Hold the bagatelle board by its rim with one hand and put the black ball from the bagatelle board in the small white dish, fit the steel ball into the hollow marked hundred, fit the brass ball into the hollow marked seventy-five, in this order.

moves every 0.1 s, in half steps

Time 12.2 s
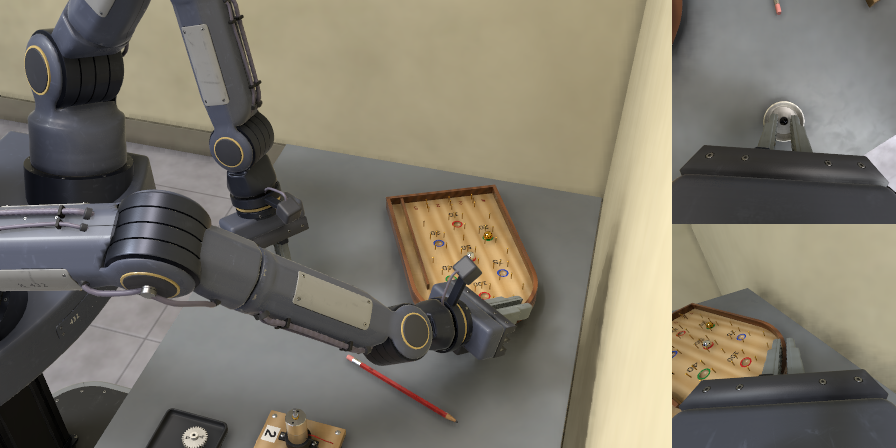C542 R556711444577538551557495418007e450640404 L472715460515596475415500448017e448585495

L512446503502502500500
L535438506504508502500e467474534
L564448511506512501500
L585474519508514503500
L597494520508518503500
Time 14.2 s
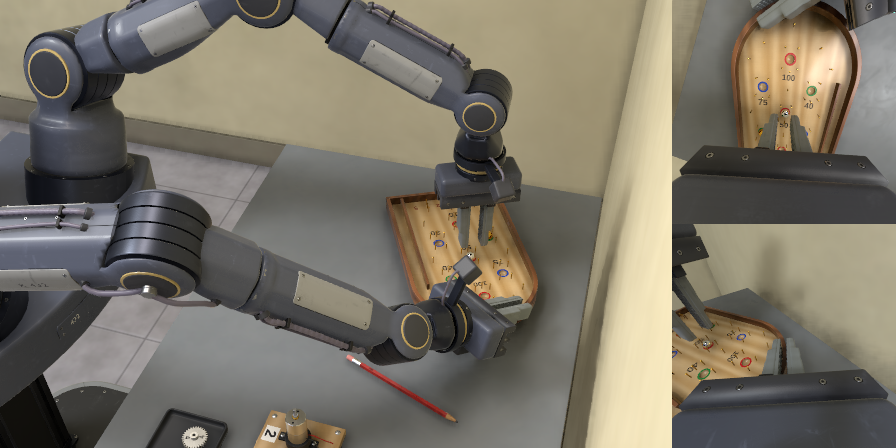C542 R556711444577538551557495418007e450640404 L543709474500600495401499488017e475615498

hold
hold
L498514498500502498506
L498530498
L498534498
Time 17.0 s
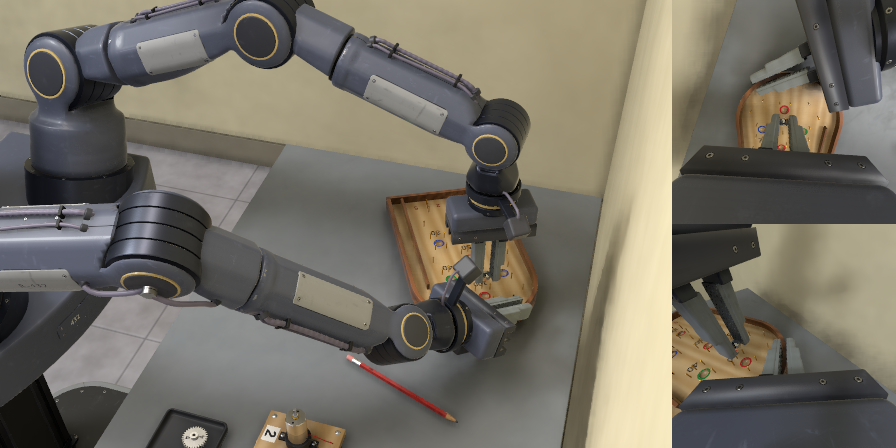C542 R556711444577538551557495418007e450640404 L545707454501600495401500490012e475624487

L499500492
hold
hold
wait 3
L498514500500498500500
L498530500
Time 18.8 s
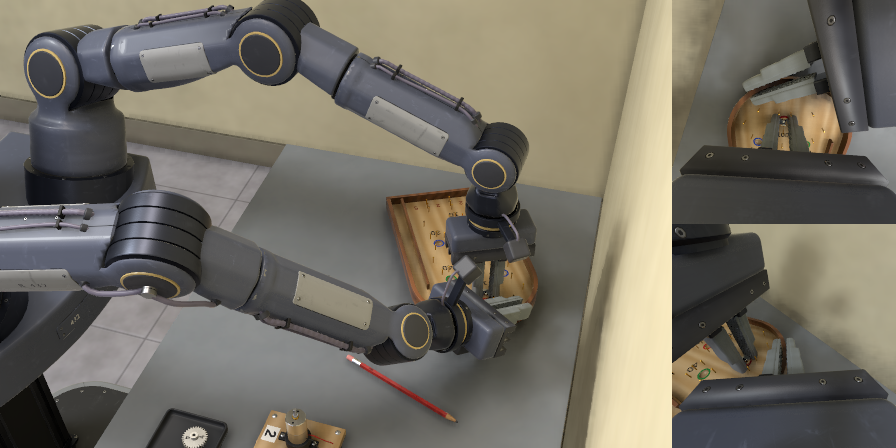C542 R556711444577538551557495418007e450640404 L545715453500600495401500489014e477629485

hold
hold
L498496500
L498486502
L496472504
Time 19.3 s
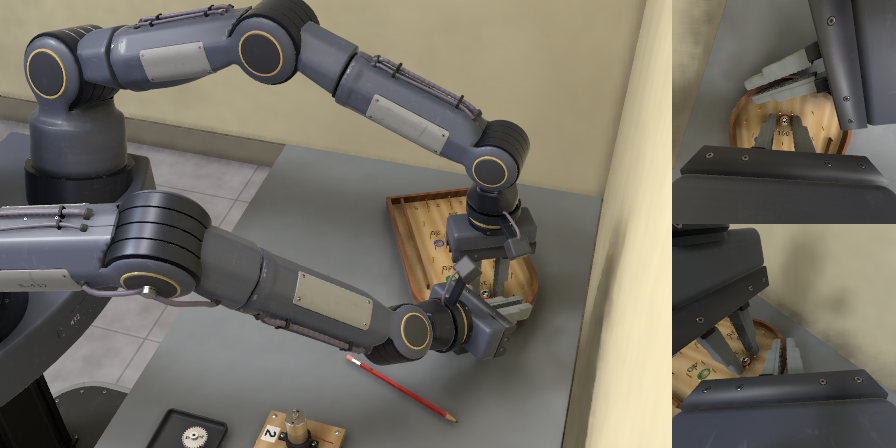C542 R556711444577538551557495418007e450640404 L545714453500600495401500489023e477628486

L498454520
L505448542
L512468575
L515498597
L515512605
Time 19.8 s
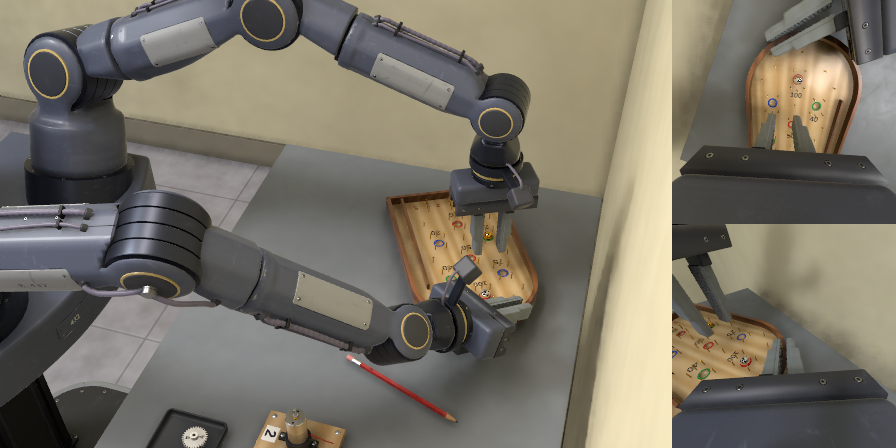C542 R556711444577538551557495418007e450640404 L548707470501600495401500489023e476621494

L515512597
L510510573
L507504547
L503502526
L499500512
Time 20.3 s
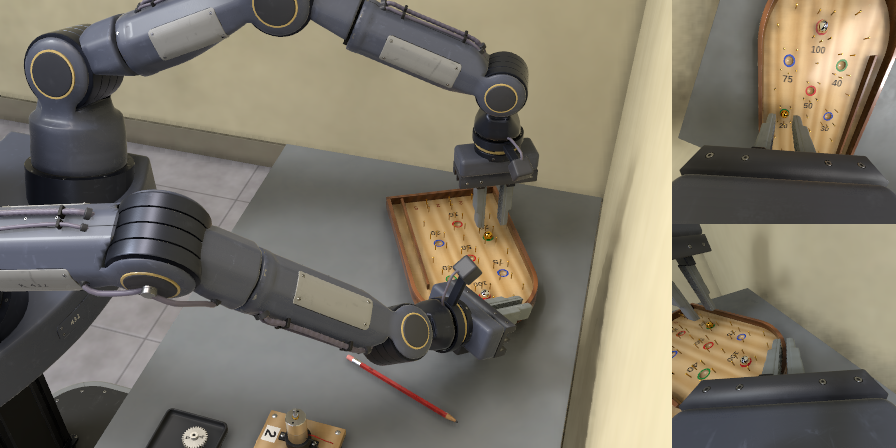C542 R556711444577538551557495418007e450640404 L551709485500600495401500489023e478621503

hold
hold
L498514500
L498532498
L498536498
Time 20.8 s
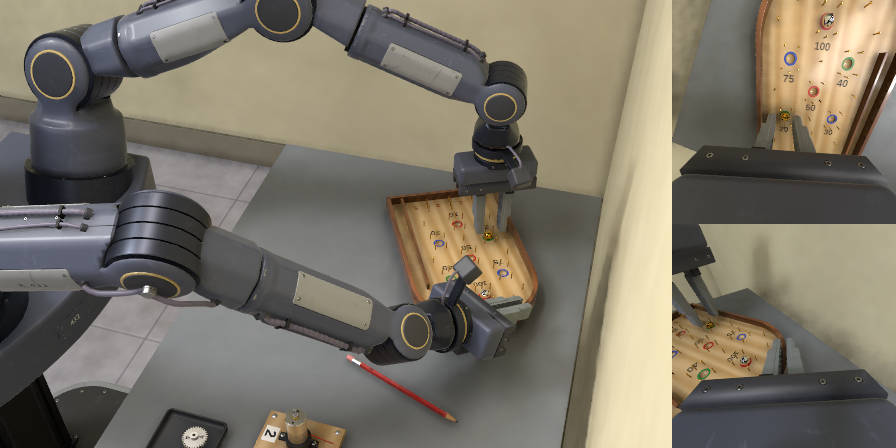C542 R556711444577538551557495418007e450640404 L551713485500600495401500489023e479623503

L498526498
L496514498
L498506498
hold
hold
hold
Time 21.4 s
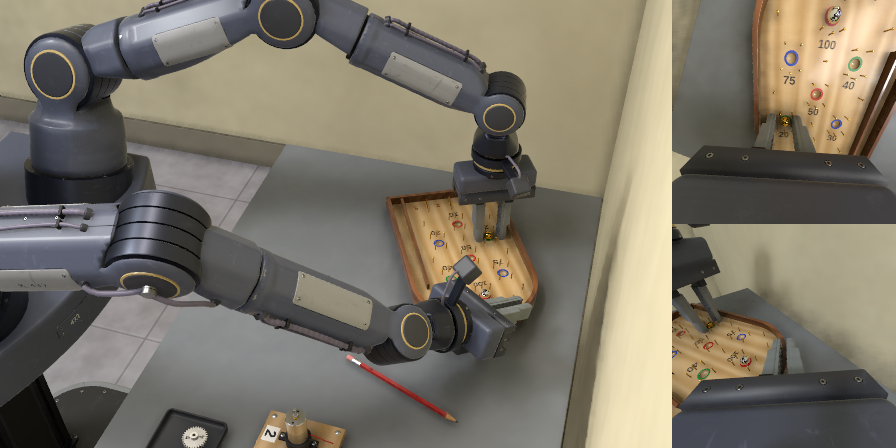C542 R556711444577538551557495418007e450640404 L551717485501600495401500489023e480626503

hold
L496500498500500500486
Re501500510
hold
L498500500
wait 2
L498494500
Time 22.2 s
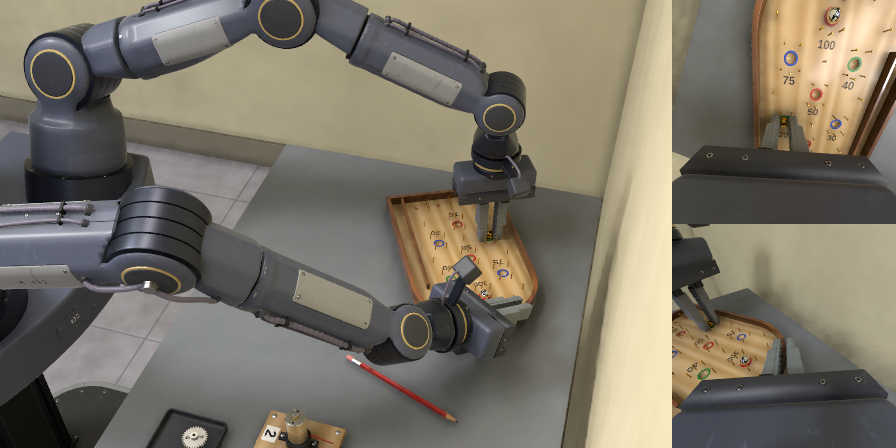C542 R556711444577538551556495418007e450640405 L551717485500600495401500489012e480626503

L498482500
L497462492
L499442476
L503448451
L508478423
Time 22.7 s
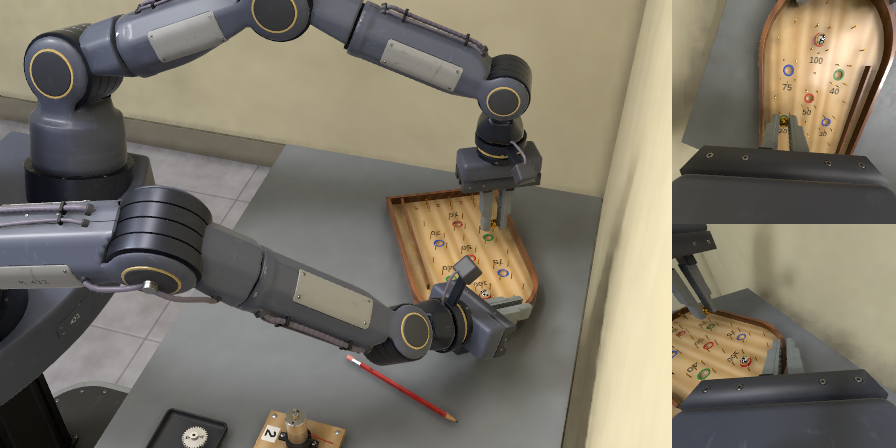C542 R556711444577538551557495418007e450640405 L551707480501600495401500489012e478622500

L507502417
L505506431
L502502460
L500500480
L497500492
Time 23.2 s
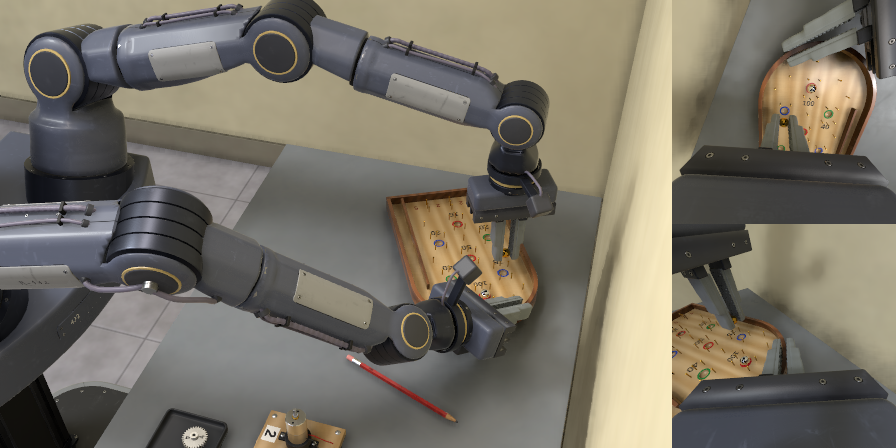C542 R556711444577538551557495418007e450639405 L553708465500600495401500489012e479632491

hold
hold
hold
L496514500
L496530498500502498500
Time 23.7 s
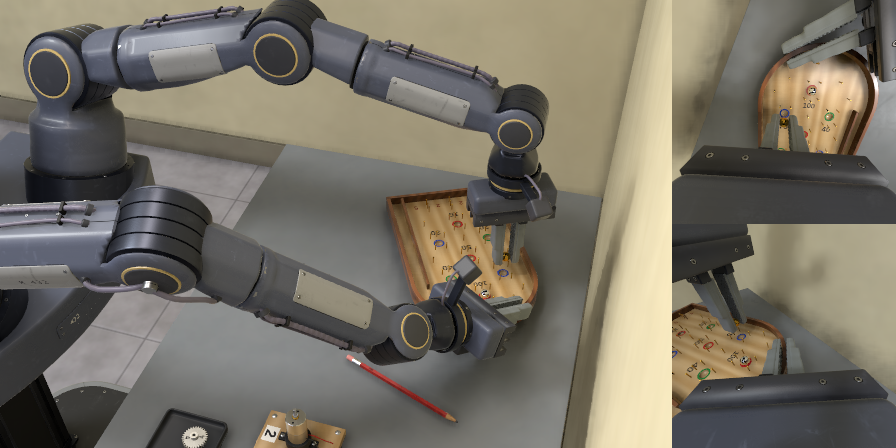C542 R556711444577538551557495418007e450640405 L553710465501600495401500489012e480632491

L496534498
L498524498
L496516498
hold
L496500500
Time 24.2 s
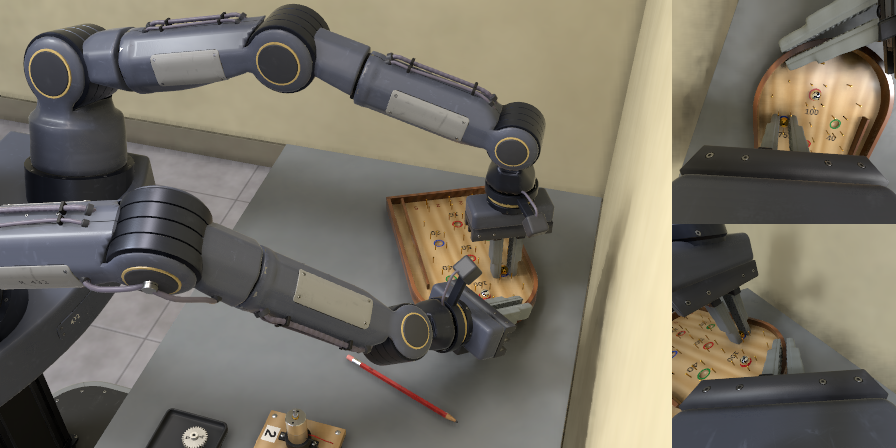C542 R556711444577538551557495418007e450639405 L553715464501600495401500489012e480635491

hold
hold
L498498500500500500511
hold
hold
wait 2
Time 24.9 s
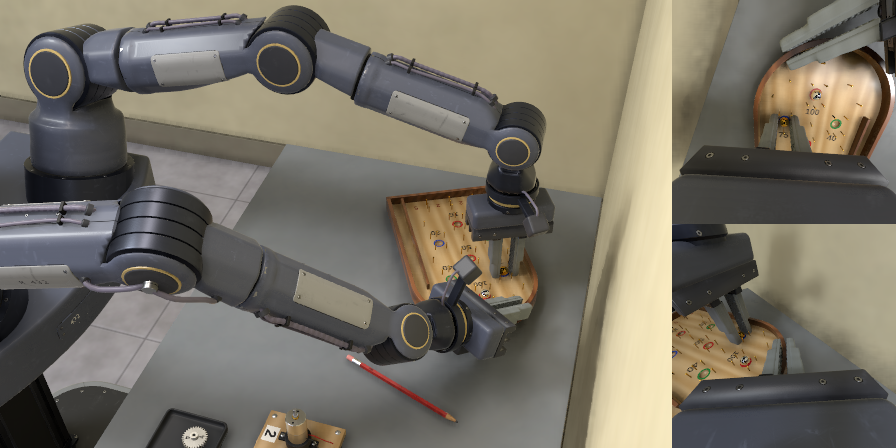C542 R556711444577538551557495418007e450639405 L553715464501600495401500489023e480636491

hold
L496492500
L496480500
L492460503498500498500
L489436505495498494500
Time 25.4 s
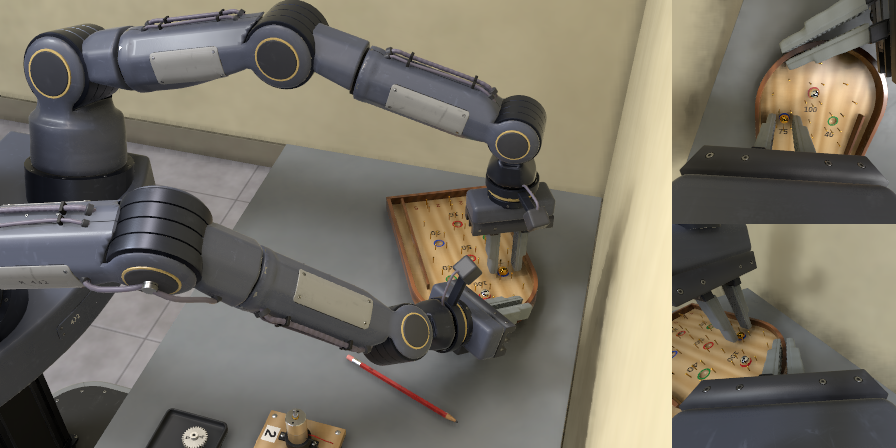C542 R556711444577538551557495418007e450639405 L553712465501600494401501489023e479632491

L481426506493498489500
L471434507490498481500
L463448508485496477500e453390545
L459454509483496474500
L461460508483496476500
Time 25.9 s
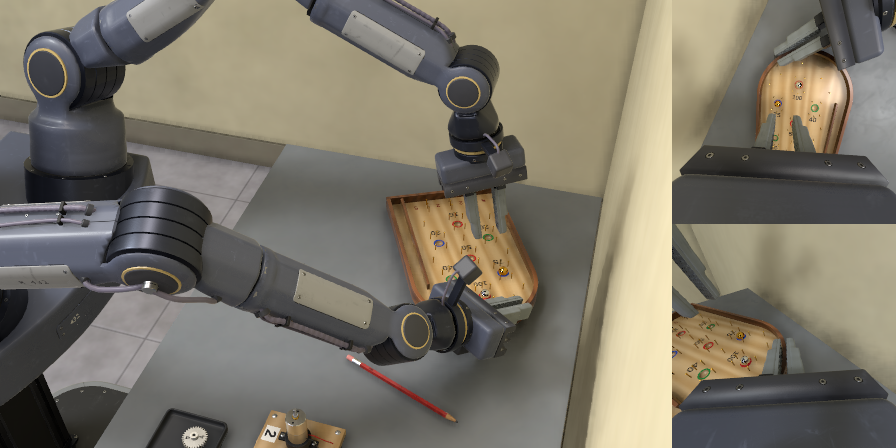C542 R556711444577538551557495418007e450640405 L546696467519597484402517486023e469604501

L466470506488498481500
L476480505493498487500
L486488502495498492500
L492494501
hold
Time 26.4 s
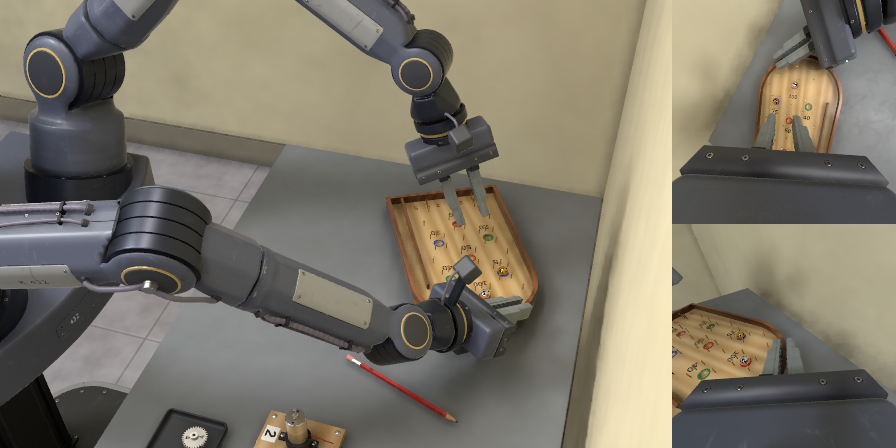C542 R556711444577538551557495418007e450640405 L541691468530593477405526482023e462594507

hold
R496498500500500500512
hold
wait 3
R498498500
R498496498
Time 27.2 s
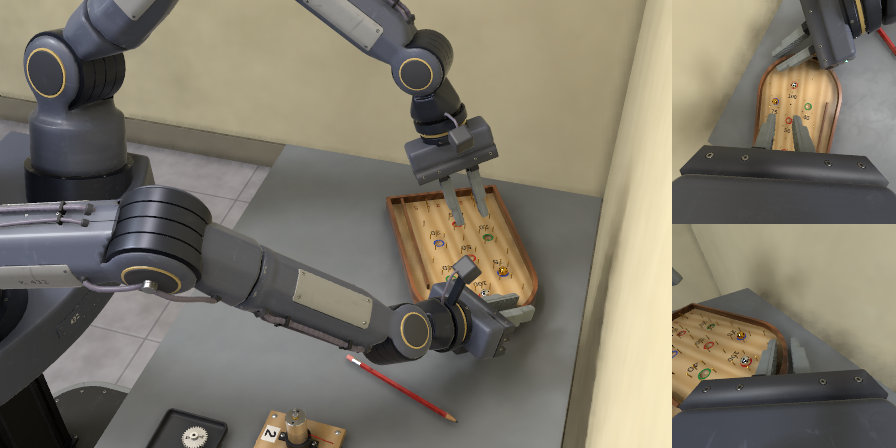C542 R556711444577538551557495418019e450640405 L541691468529593477405526482023e462594506

R494480497
R487460495
R477436494497498506500
R467422494492494515500
R465428492486492524500
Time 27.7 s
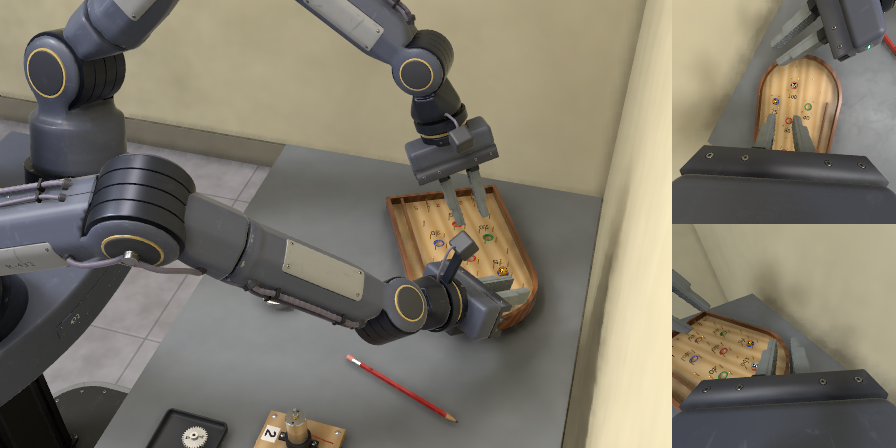C542 R553702443576541551558495418019e447626405 L541691468529593477405526482023e462594506

R463450494483490528500
R465460494481490530500
R467466494483492530500
R475474493486494524500
R483482494490496515500
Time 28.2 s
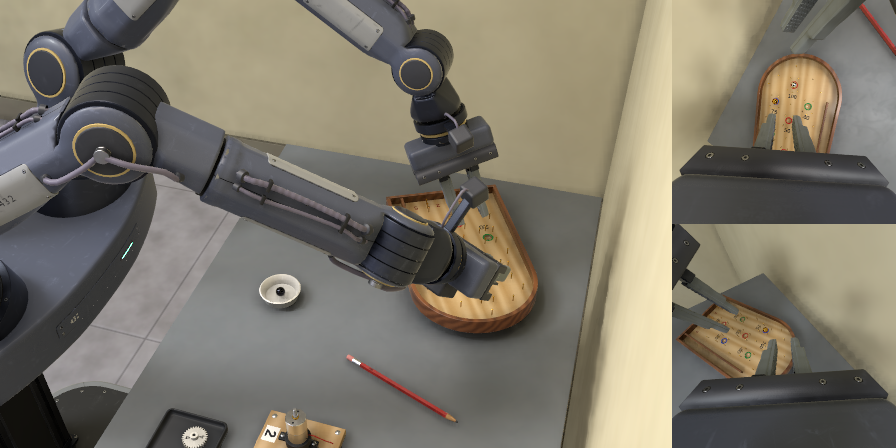C542 R545689442557566549565500424019e442612419 L541691468529593477405526482023e462594506

R490490497
R492494499498498502500
R494496499498498502500
hold
hold
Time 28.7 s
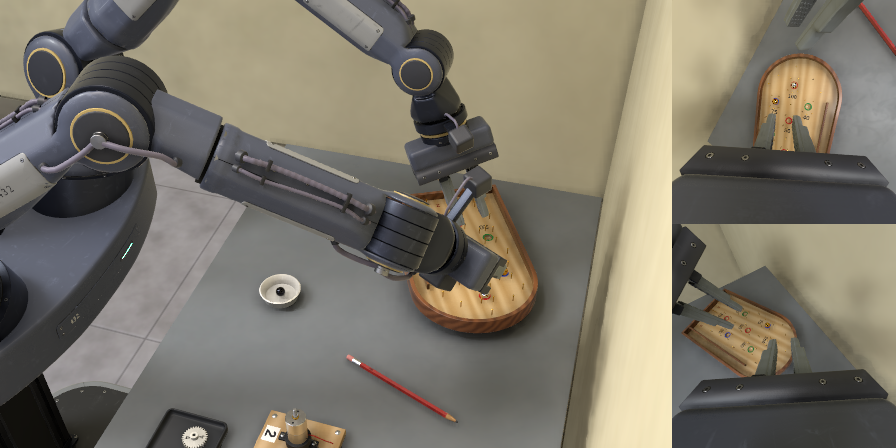C542 R543688441554570547566500425019e441611421 L541691468529593477405526482023e462594506

R498500500
hold
hold
hold
hold
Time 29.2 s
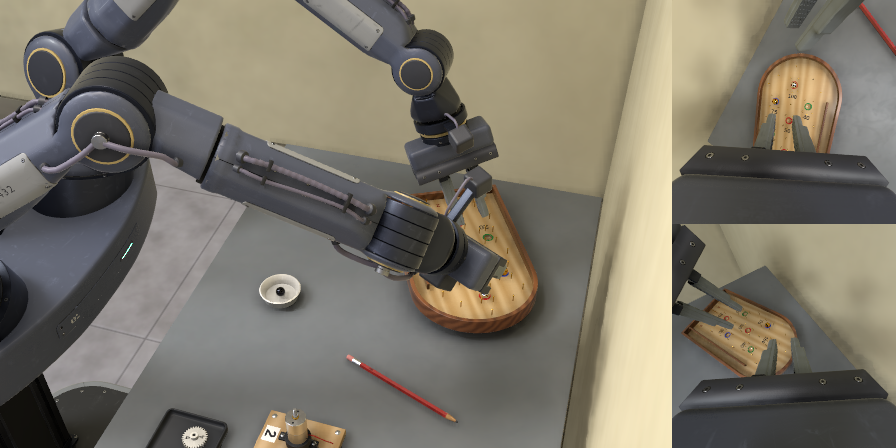C542 R543688441554570547566500425019e442611421 L541691468529593477405526482023e462594506

hold
hold
hold
hold
hold
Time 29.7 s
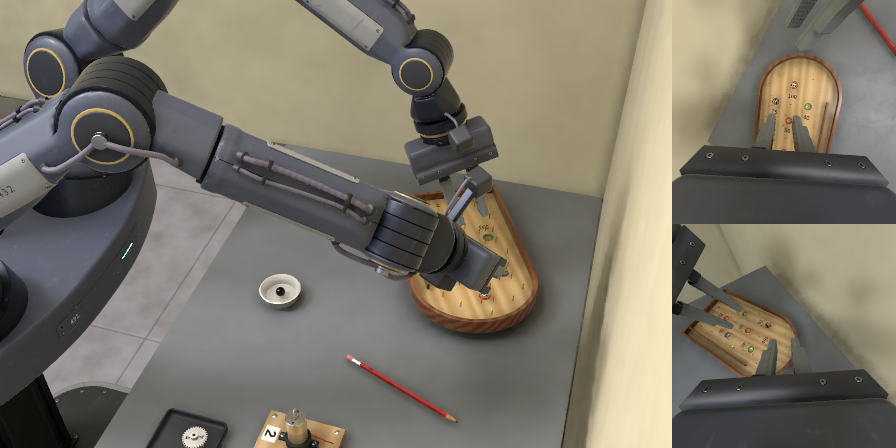C542 R543688441554570547566500425019e442611421 L541691468529593477405526482023e462594506

done
